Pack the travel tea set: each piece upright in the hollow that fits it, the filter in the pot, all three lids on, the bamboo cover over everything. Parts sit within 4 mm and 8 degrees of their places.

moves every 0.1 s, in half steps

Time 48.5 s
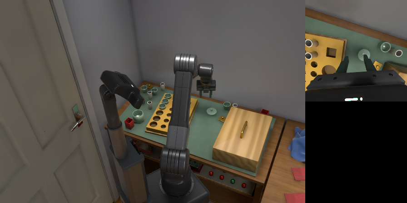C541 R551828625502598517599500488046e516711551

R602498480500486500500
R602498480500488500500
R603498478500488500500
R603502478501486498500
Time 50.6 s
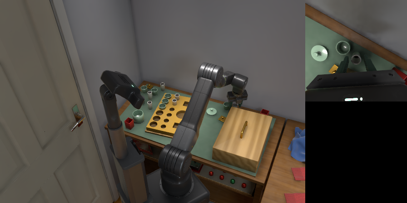C541 R595845617499598518600500508046e545730554

hold
hold
R499498497500500500476
hold
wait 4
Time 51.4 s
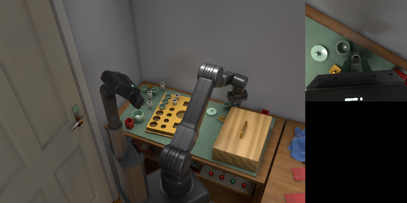C541 R595845617499598518600500508029e545730554

hold
R499498497500500500492
R499482497
R499456497
R490428497
R473410499
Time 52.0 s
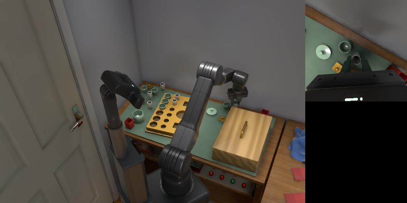C541 R595837617499598518600500508029e543725551

R447414501
R422434501
R406458501
R396474503
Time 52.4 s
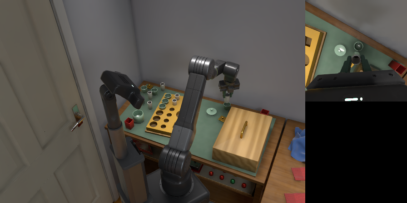C541 R579823618499598518600500508029e532713547

R392486503
R392494503
R393498501
R393498501
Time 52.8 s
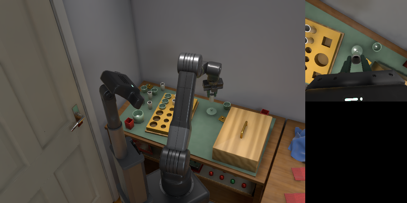C541 R556822619499598517600500508029e519707545

R392496503
R392498503
R392498503
R393498501
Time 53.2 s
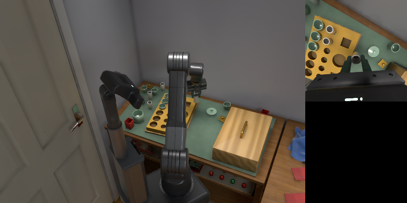C541 R532821620499598517600500508029e506703544

R394498502
R393500501
R399502502
R408506502
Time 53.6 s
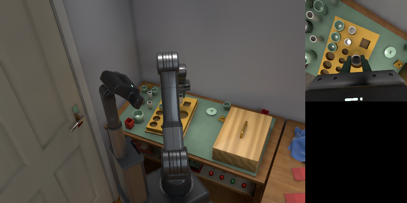C541 R510822621499598518600499508029e495702544

R428508502
R454508500
R478506499
R489504499
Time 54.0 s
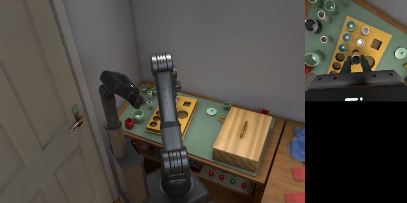C541 R498824622499598517600500508029e489703544

R496504498
hold
hold
hold
R501516498
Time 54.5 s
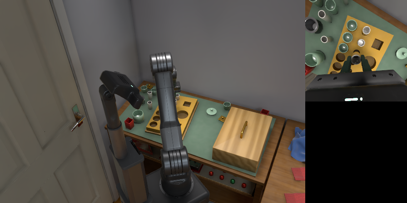C541 R498825622499598518600500508029e489703545

R500534500
R500546500
R501544498
R500534496
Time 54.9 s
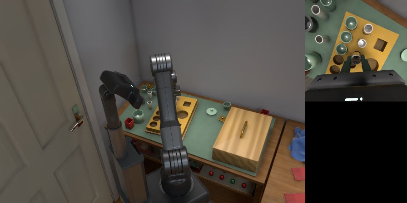C541 R498832623499598517600500508029e488708550

R501524498
R501524498
R501528498
R499522497
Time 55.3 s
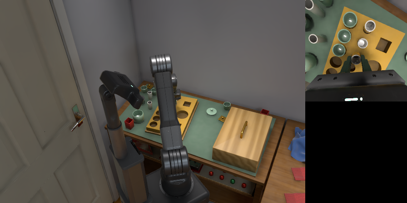C541 R498839622499598517600500508029e488711553

R499512497
hold
hold
hold
R500498500500500500532
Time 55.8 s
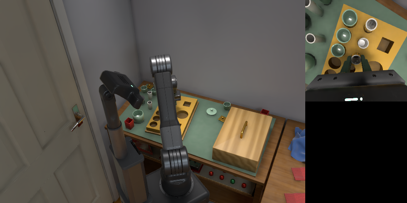C541 R498841622499598518600500508029e488712554

hold
R501500498
hold
hold
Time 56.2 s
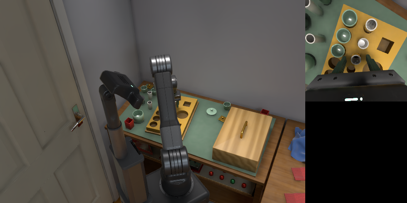C541 R498841622499598517600500508061e488712554

hold
R501484498
R505458498
R526442498503504499500
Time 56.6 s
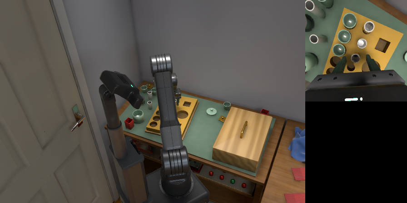C541 R499836623499598518600500507061e488710552

R557444499502508501500
R583460502500512500500
R600478504500514500500
R607492504500514500500
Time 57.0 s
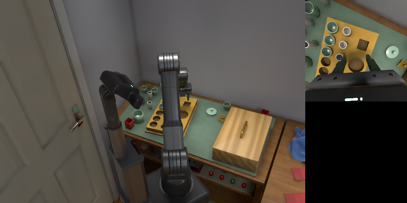C541 R518829623500598518600500498061e497706548

R612496504500516500500
R612498504500516500500
R610498503500516500500
R610498503501514498500
